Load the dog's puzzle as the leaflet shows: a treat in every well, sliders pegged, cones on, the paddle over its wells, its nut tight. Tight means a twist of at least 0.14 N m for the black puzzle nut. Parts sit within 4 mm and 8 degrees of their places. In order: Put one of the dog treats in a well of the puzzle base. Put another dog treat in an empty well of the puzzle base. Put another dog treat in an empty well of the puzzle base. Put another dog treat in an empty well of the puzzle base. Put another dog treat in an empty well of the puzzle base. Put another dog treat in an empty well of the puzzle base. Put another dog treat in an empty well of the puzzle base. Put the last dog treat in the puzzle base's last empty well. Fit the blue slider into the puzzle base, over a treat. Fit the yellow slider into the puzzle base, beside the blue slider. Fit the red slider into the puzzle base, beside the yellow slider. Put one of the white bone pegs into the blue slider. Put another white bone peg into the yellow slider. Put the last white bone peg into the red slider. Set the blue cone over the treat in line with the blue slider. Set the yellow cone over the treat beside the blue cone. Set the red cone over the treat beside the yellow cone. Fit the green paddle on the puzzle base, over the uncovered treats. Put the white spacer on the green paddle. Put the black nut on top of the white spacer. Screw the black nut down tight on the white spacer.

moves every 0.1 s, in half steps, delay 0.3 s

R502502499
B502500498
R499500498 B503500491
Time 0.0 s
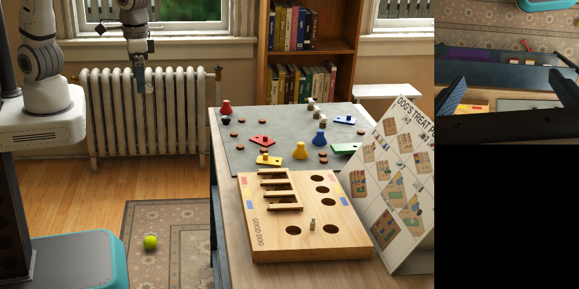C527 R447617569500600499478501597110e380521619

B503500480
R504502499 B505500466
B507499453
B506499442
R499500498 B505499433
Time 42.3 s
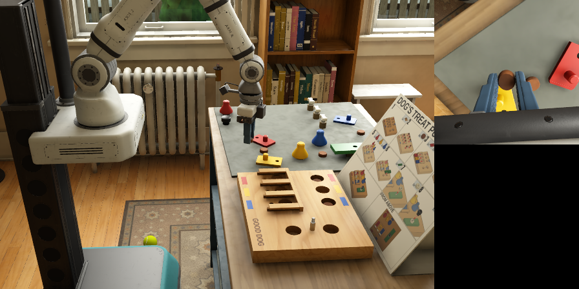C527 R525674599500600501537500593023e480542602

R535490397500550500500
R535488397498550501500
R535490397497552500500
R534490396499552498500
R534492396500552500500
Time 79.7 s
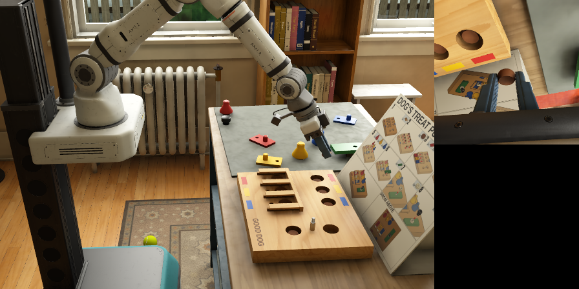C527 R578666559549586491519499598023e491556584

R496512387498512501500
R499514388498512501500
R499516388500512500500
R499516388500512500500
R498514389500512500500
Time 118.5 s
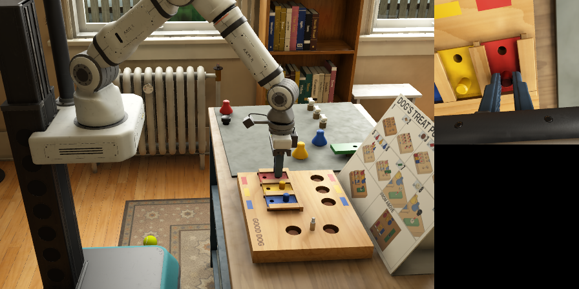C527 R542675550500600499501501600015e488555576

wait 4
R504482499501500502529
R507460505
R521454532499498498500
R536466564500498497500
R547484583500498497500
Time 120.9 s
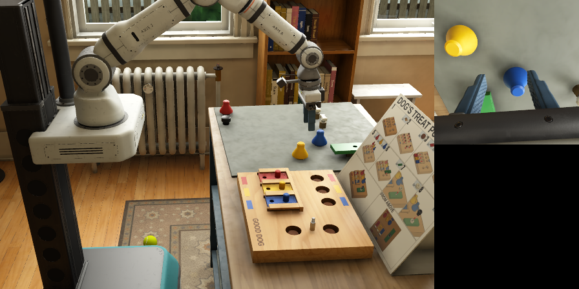C527 R576668617509600500494500600054e500564612

R555508597
R553508591502496496500
R545508572
R535506549500498497500
R524502527
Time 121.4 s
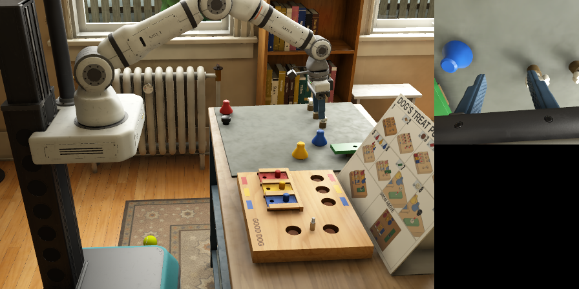C527 R589669642512599501492500600054e505577625

hold
hold
R510504502
hold
hold
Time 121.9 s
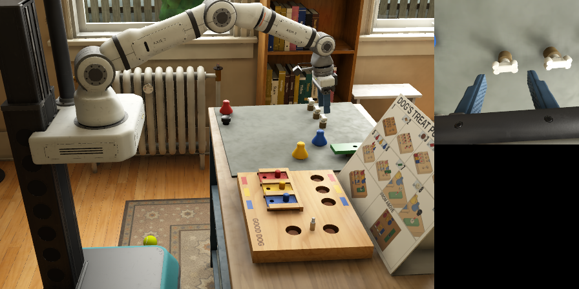C527 R595670653514599501490500599054e508586631

hold
R510504502
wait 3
R510520500
R512538498
R512546498
R513540503500498500500
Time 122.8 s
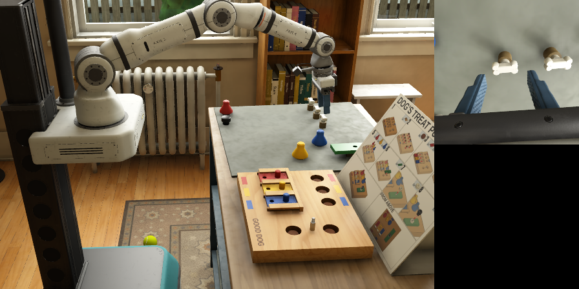C527 R594670653514599501490500599054e508586631

R513524503
hold
R510502502
hold
R510504502500500500460
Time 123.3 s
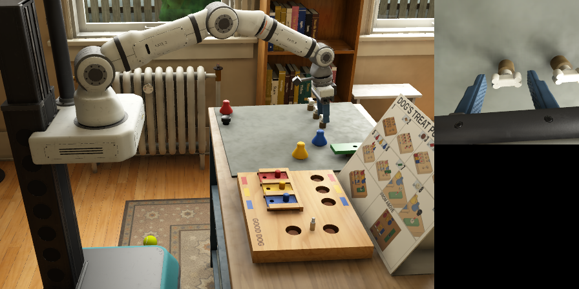C527 R595679652514599501489500599054e509591631

R511504501500500500460
R511502501500500500460
R510502502500500500460
R510504502500502500490
R510504502500502500490
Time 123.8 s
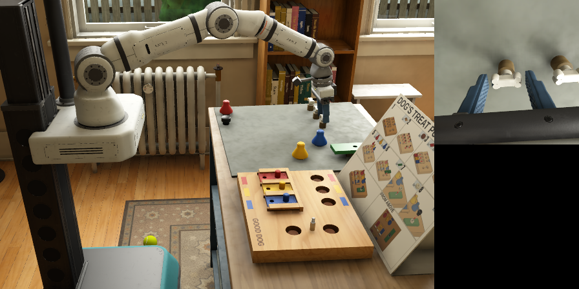C527 R595679652514599501489500599044e509591631

R510504502500500500490
hold
hold
hold
hold
R511482504
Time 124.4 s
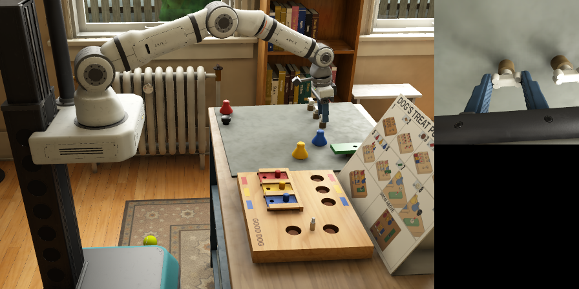C527 R595679652515599502489500599038e509590631

R510460502
R510434500
R507424492
R491434461500500503500
R474454426
R465476405
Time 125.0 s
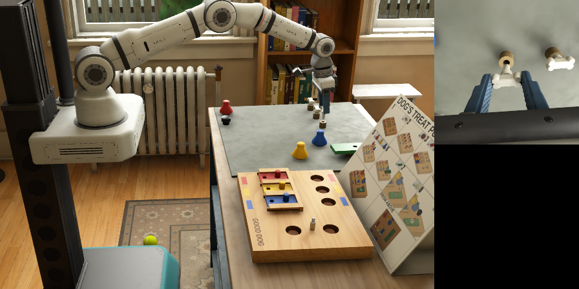C527 R595668652515599502489500599038e508586630

R461492401
R461502398498502501500
R463502396
R460502396
R461502398
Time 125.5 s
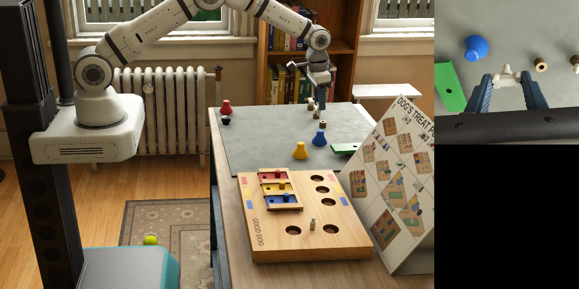C527 R585660631514599502489500599038e501567620

R461502398500502500500
R460502396
R460502396
R461502395
R461502395
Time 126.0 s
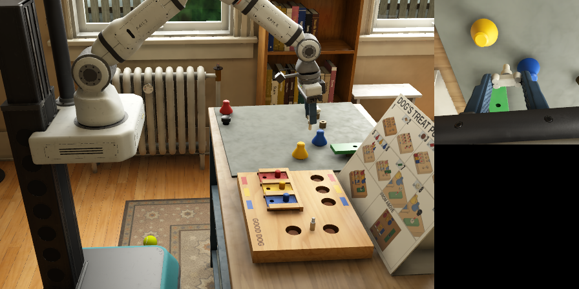C527 R573660603515599501491500600038e494556606

R461502395498502501500
R460502396
R460502396
R460502396
R460502396501502502500
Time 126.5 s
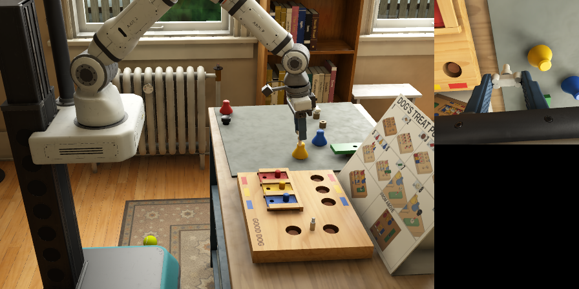C527 R560660576514599501491500600038e488550592

R461500395
R460502393
R460502393
R460504396
R461510398
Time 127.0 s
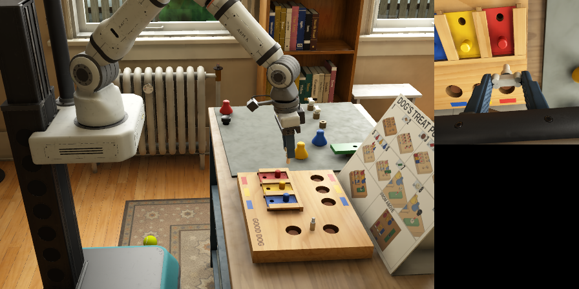C527 R549659551514599502492499600038e481547579

R463518404498502501500
R475530430
R489536460
R499526486
hold
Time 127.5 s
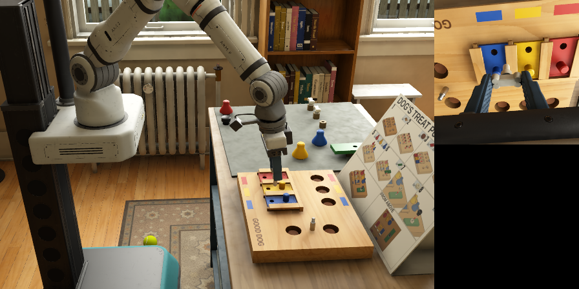C527 R536662522514599501493500600038e476549565

R503502497
hold
hold
hold
R503502497
hold
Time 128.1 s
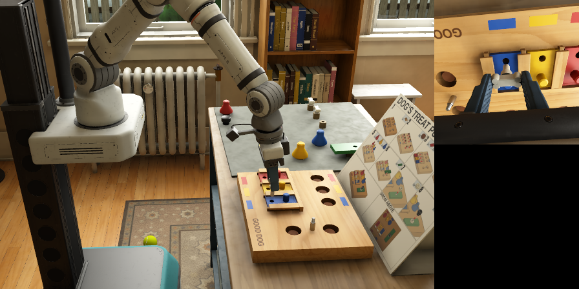C527 R535666519513599501493500600038e477552562

hold
hold
R503514497
R503526497
R503528497
R503522497
R503514497
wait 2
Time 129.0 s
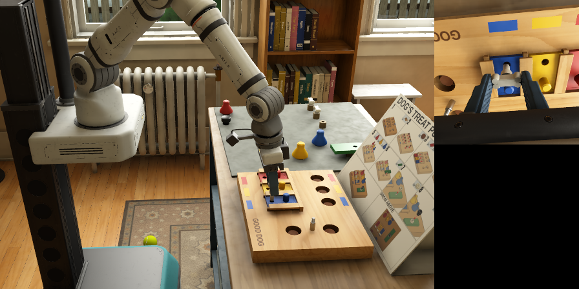C527 R535669519513599501493500600038e478554561

hold
R504514499
R504524499
R504526499
R502518499
R502510499
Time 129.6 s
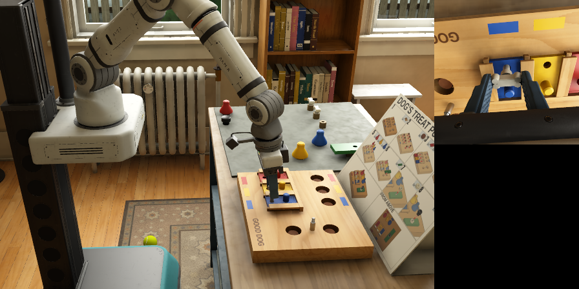C527 R535671519513599501493500600038e479555560

hold
R504504499500500500500
hold
hold
R503502497500500500510
hold
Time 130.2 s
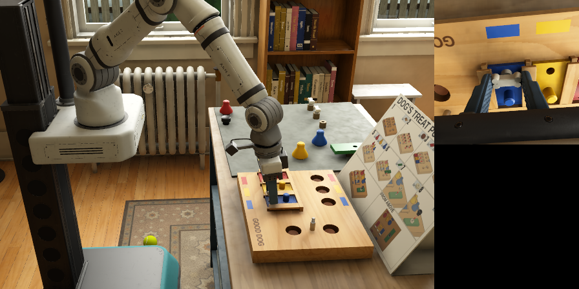C527 R535675519514599500493500600038e480557559

hold
R504504499
hold
hold
R504502499
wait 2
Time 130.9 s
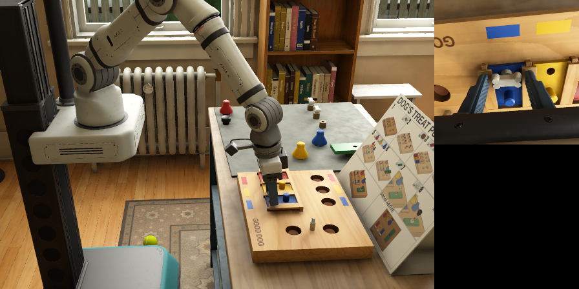C527 R535675519514599500493501600048e480557559

R504478499500500500506
R506456508
R516452539
R525466572502498499500
R533484595
R534498603502500499500
R536506605500500497500
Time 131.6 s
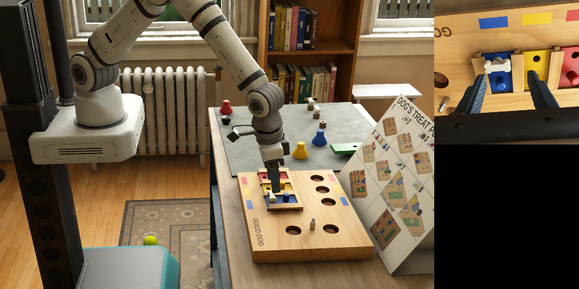C527 R536667522514599500493501600054e478552563

R536508605
R536506605
R537504606502498499500
R537504606502498496500
R536506605
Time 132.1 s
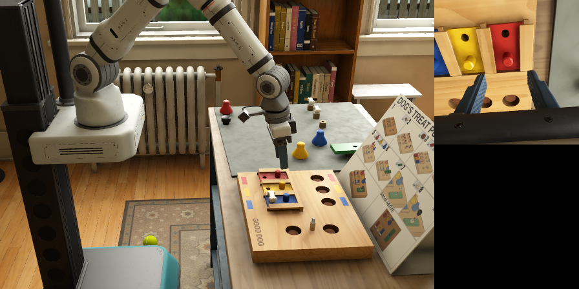C527 R545666552516599500493501600054e481548577

R534506606
R537506606502500499500
R537506606500500497500
R537506606
R537506609502498496500
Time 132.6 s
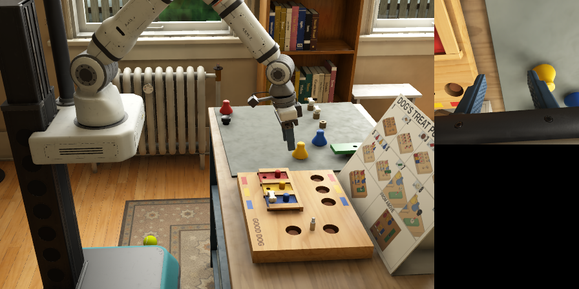C527 R553666577518598501492501600054e485547591

R537506606
R537506606
R538504608500500497500
R537506606
R537506606
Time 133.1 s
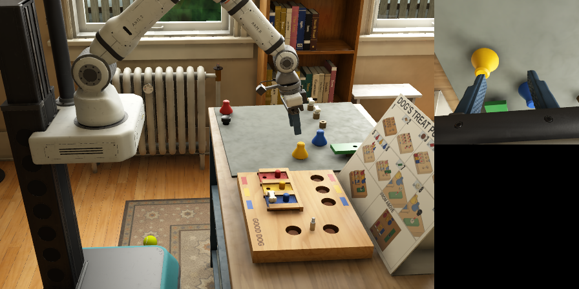C527 R563667608521598501491501600054e490550606

R537506606502498499500
R538506608502498496500
R537506609
R537506609500500497500
R538506608500500497500
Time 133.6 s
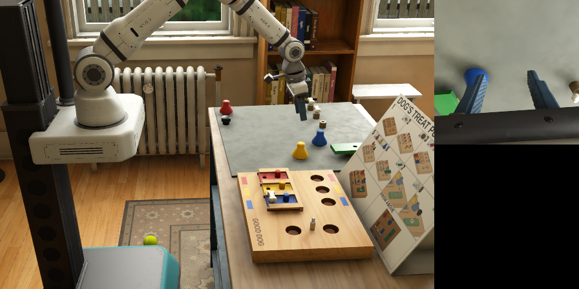C527 R572668637522597502491501600054e494557621

R538506608502500496500
R540506609
R540506609500500497500
R541508608500498497500
R540506604
